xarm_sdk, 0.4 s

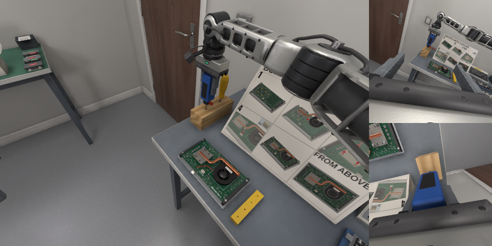R 613 -192 170, 0 0 -100, 89 46 1, 42. L 291 266 269, 61 -79 -7, -77 -61 18, 110. Base. Head -10 45. Camera 120 -14 505, 70 -12 -71, -17 -98 0
right.set_servo_cartesian([612.9, -192.2, 170.2, 179.7, 0.0, 117.5])
right.set_gripper_position(323)
left.set_servo_cartesian([291.3, 266.1, 268.6, 110.9, -78.7, 17.4])
left.set_gripper_position(850)
base.move(0.0, 0.0, 0.0)
head.move(-10.0, 45.0)

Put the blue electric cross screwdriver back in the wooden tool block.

right.set_servo_cartesian([613.1, -192.2, 166.7, 179.9, 0.1, 117.5])
right.set_gripper_position(246)
left.set_servo_cartesian([291.0, 266.3, 268.6, 110.9, -78.7, 17.5])
base.move(-0.1, 0.0, 0.0)
head.move(-10.1, 45.0)
